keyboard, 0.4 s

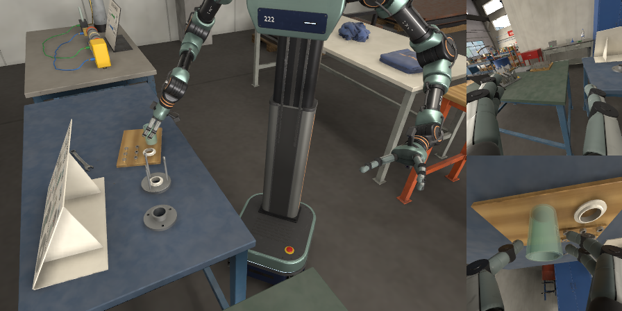R -356 736 1157, -57 82 -2, 4 0 -100, 66, tips 0 -41 141, 12 41 142, -12 41 143. L 421 561 661, -71 7 -71, -66 28 69, 126, tips 0 75 145, 12 -74 147, -12 -74 147. Base. Camera 808, 0 60 80, 100 0 0

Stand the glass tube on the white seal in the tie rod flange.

R> f1
